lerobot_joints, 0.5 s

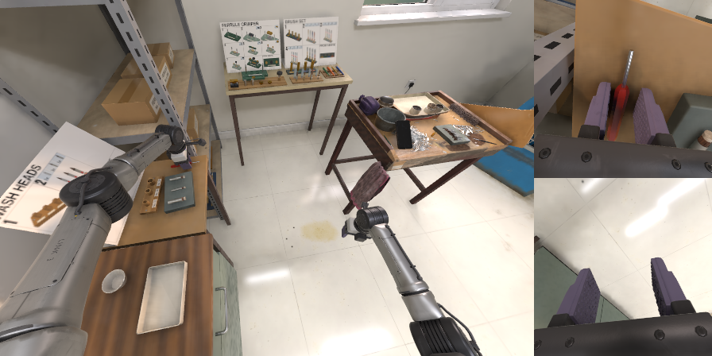R joints 34 28 -39 74 41 -89 24, 556 -278 681, 0 0 -100, 0 -100 0, 58. L joints 74 39 -87 36 87 -73 115, 662 496 813, 5 3 -100, -88 -47 -5, 29. Torso joints 294. Base. Camera 231 17 1433, 57 13 -81, 23 -97 0
{"right_j1.pos": 34.0, "right_j2.pos": 27.8, "right_j3.pos": -38.8, "right_j4.pos": 74.2, "right_j5.pos": 40.6, "right_j6.pos": -89.2, "right_j7.pos": 24.0, "right_grip.pos": 62, "left_j1.pos": 74.0, "left_j2.pos": 38.6, "left_j3.pos": -87.0, "left_j4.pos": 35.7, "left_j5.pos": 87.0, "left_j6.pos": -72.9, "left_j7.pos": 115.2, "left_grip.pos": 31, "t1.pos": 293.7, "forward.pos": 0.0, "left.pos": 0.0, "turn_left.pos": 0.0}

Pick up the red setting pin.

{"right_j1.pos": 33.8, "right_j2.pos": 27.9, "right_j3.pos": -38.8, "right_j4.pos": 74.4, "right_j5.pos": 40.6, "right_j6.pos": -89.3, "right_j7.pos": 24.1, "right_grip.pos": 30, "left_j1.pos": 73.7, "left_j2.pos": 38.9, "left_j3.pos": -87.2, "left_j4.pos": 36.4, "left_j5.pos": 86.8, "left_j6.pos": -72.4, "left_j7.pos": 115.6, "left_grip.pos": 0, "t1.pos": 293.5, "forward.pos": -0.1, "left.pos": 0.2, "turn_left.pos": 0.0}
